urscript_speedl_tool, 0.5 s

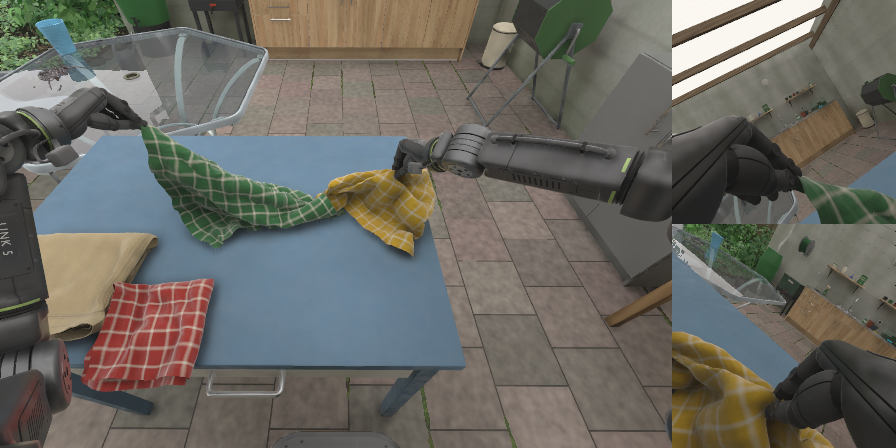R 139 435 520, -25 95 19, -26 -25 93, 0, tips 14 31 106, 17 43 106, 2 39 106, -10 39 103, -23 40 92. L -346 282 463, 35 75 57, -11 63 -77, 0, tips 13 -38 105, 20 -42 105, 4 -39 106, -11 -38 102, -23 -39 92. Base. Head 0 50. Camera 1344, 0 77 64, 100 0 0

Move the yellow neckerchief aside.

speedl(in_tool([0.031, -0.003, 0.052, 0.13, -0.18, -0.02]), a=5) # right
rq_move(255) # right
set_thumb([0.000, 0.000, 0.000]) # right
set_index([0.000, 0.000, 0.000]) # right
set_middle([0.000, 0.000, 0.000]) # right
set_ring([0.000, 0.000, 0.000]) # right
set_little([0.000, 0.000, 0.000]) # right
speedl(in_tool([0.111, -0.033, 0.033, 0.09, -0.16, 0.15]), a=5) # left
rq_move(255) # left
set_thumb([0.000, 0.000, 0.000]) # left
set_index([0.000, 0.000, 0.000]) # left
set_middle([0.000, 0.000, 0.000]) # left
set_ring([0.000, 0.000, 0.000]) # left
set_little([0.000, 0.000, 0.000]) # left
set_base([0.000, 0.000, 0.000])
set_head([0.00, 0.00])
